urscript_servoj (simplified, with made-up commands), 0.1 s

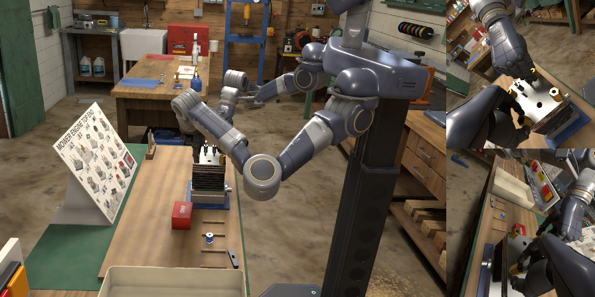R joints 42 62 -74 116 68 -79 2, 402 -45 192, 0 -1 -100, 47 88 -1, 13, tips 14 27 125, 15 66 125, 6 43 72, -10 40 63, -22 39 57. L joints 27 67 -62 80 90 -88 -50, 486 40 193, 0 0 -100, 11 99 0, 8, tips 15 -31 123, 16 -63 125, 7 -44 67, -9 -40 60, -22 -41 54. Torso joints 643. Base. Camera 456 1158 722, -4 -91 -41, -100 2 6
right: servoj([0.7394, 1.0769, -1.2860, 2.0187, 1.1828, -1.3745, 0.0344])
right: rq_move(222)
right: set_thumb([0.014, 0.027, 0.125])
right: set_index([0.015, 0.066, 0.125])
right: set_middle([0.006, 0.043, 0.072])
right: set_ring([-0.010, 0.040, 0.063])
right: set_little([-0.022, 0.039, 0.057])
left: servoj([0.4670, 1.1681, -1.0866, 1.3958, 1.5656, -1.5291, -0.8701])
left: rq_move(234)
left: set_thumb([0.015, -0.031, 0.123])
left: set_index([0.016, -0.063, 0.125])
left: set_middle([0.007, -0.044, 0.067])
left: set_ring([-0.009, -0.040, 0.060])
left: set_little([-0.022, -0.041, 0.054])
set_torso([0.643])
set_base([0.000, 0.000, 0.0000])

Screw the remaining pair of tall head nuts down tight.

right: servoj([0.6894, 1.1219, -1.2386, 1.8244, 1.5153, -1.4201, -0.5199])
right: rq_move(220)
right: set_index([0.015, 0.067, 0.125])
right: set_middle([0.006, 0.043, 0.074])
right: set_ring([-0.010, 0.040, 0.065])
right: set_little([-0.021, 0.040, 0.058])
left: servoj([0.5661, 1.1258, -1.1432, 1.6224, 1.3335, -1.3752, -0.3519])
left: rq_move(236)
left: set_thumb([0.016, -0.031, 0.123])
left: set_index([0.016, -0.064, 0.125])
left: set_little([-0.021, -0.041, 0.055])
set_torso([0.642])
set_base([0.000, 0.000, -0.0001])
